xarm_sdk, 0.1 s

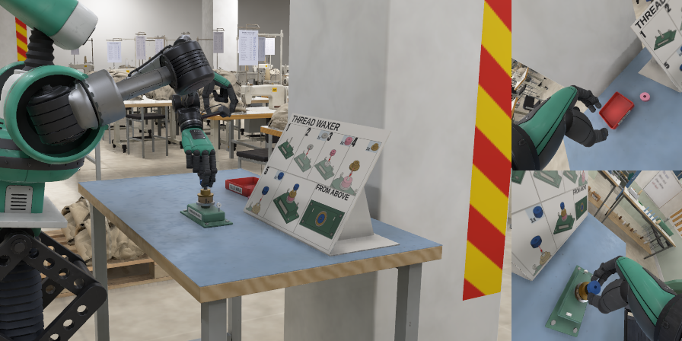R 443 -7 101, 0 0 -100, -6 -100 0, 20, tips 16 30 124, 24 66 125, 6 64 125, -10 41 57, -22 41 51. L 594 244 250, -1 -1 -100, -97 25 0, 42, tips 15 -18 124, 24 -75 125, 6 -75 125, -10 -40 66, -21 -39 60. Base. Camera -176 -1518 438, 44 88 -19, 89 -45 1
right.set_servo_cartesian([443.4, -7.2, 101.1, 179.9, 0.0, -3.2])
right.set_gripper_position(180)
right.move_thumb(16.2, 29.7, 123.8)
right.move_index(23.6, 65.6, 125.1)
right.move_middle(5.6, 64.5, 124.6)
right.move_ring(-9.7, 40.7, 56.9)
right.move_little(-21.7, 41.4, 51.4)
left.set_servo_cartesian([594.3, 244.3, 250.2, 179.8, -0.4, -104.5])
left.set_gripper_position(368)
left.move_thumb(15.1, -18.4, 124.4)
left.move_index(23.6, -75.1, 125.5)
left.move_middle(5.9, -74.8, 125.0)
left.move_ring(-9.6, -39.9, 66.3)
left.move_little(-21.1, -38.8, 59.7)
base.move(0.0, 0.0, 0.0)

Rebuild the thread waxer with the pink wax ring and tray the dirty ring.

right.set_servo_cartesian([443.2, -8.0, 101.8, 179.9, 0.0, 24.8])
right.set_gripper_position(39)
right.move_thumb(16.2, 48.7, 117.8)
right.move_index(22.6, 55.6, 122.1)
right.move_middle(5.7, 56.5, 121.6)
right.move_ring(-9.7, 42.7, 55.9)
right.move_little(-21.3, 41.0, 51.7)
left.set_servo_cartesian([594.3, 244.1, 250.3, 179.8, -0.4, -104.5])
left.set_gripper_position(371)
left.move_thumb(15.3, -18.4, 124.2)
left.move_index(23.6, -74.6, 125.5)
left.move_middle(5.8, -74.8, 125.1)
left.move_ring(-9.7, -40.3, 65.9)
left.move_little(-20.9, -39.2, 59.5)
base.move(0.2, 0.2, 0.0)
